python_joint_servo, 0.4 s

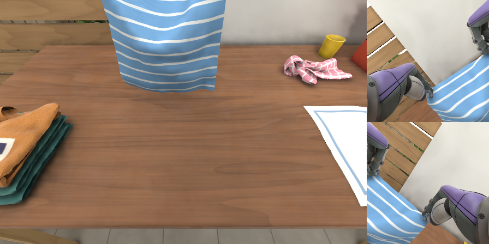R joints 146 35 -75 106 -119 87 -116, 597 -64 298, 34 3 -94, 94 8 34, 0, tips 14 41 124, 22 48 125, 4 49 125, -13 47 122. L joints 148 46 -77 108 65 -81 57, 599 130 298, 34 -4 -94, -94 9 -34, 0, tips 16 -43 125, 21 -52 126, 4 -48 126, -13 -47 122. Torso joints 251. Base. Head 0 49. Camera 209 -2 350, 66 0 -75, 0 -100 0
right.servo_j([2.556, 0.603, -1.307, 1.847, -2.084, 1.523, -2.022])
right.gripper.move(0.000)
right.move_thumb(0.014, 0.041, 0.124)
right.move_index(0.022, 0.048, 0.125)
right.move_middle(0.004, 0.049, 0.125)
right.move_ring(-0.013, 0.047, 0.122)
left.servo_j([2.587, 0.808, -1.347, 1.888, 1.142, -1.406, 0.999])
left.gripper.move(0.000)
left.move_thumb(0.016, -0.043, 0.125)
left.move_index(0.021, -0.052, 0.126)
left.move_middle(0.004, -0.048, 0.126)
left.move_ring(-0.013, -0.047, 0.122)
torso.move(0.251)
base.move(0.000, 0.000, 0.000)
head.move(-0.001, 0.851)

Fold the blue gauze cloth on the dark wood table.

right.servo_j([2.557, 0.601, -1.307, 1.846, -2.085, 1.524, -2.021])
right.gripper.move(0.001)
right.move_thumb(0.016, 0.055, 0.119)
right.move_index(0.021, 0.040, 0.122)
right.move_middle(0.004, 0.045, 0.123)
right.move_ring(-0.013, 0.048, 0.122)
left.servo_j([2.587, 0.810, -1.347, 1.889, 1.142, -1.406, 0.998])
left.move_thumb(0.017, -0.057, 0.119)
left.move_index(0.020, -0.043, 0.123)
left.move_middle(0.004, -0.043, 0.124)
base.move(-0.023, -0.060, 0.000)
